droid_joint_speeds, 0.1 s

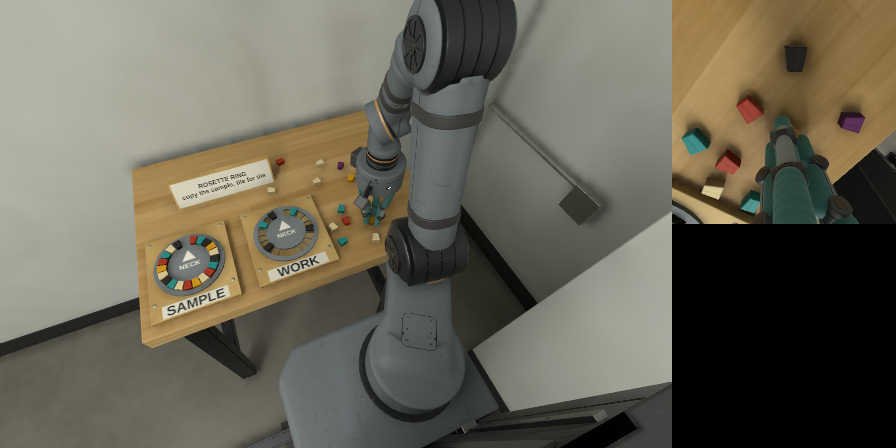R joints 32 -24 10 144 -8 30 -9, 407 -114 22, -1 0 -100, -11 -99 0, 17. Torso joints 679. Base. Head -22 56. Camera 7 142 681, 52 -21 -83, -37 -93 0

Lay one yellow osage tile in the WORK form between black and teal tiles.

[-0.01, -0.04, -0.19, -0.11, -0.01, 0.34, -0.15, 0.91, 0.000, 0.000, 0.000, 0.00, 0.00, 0.00]
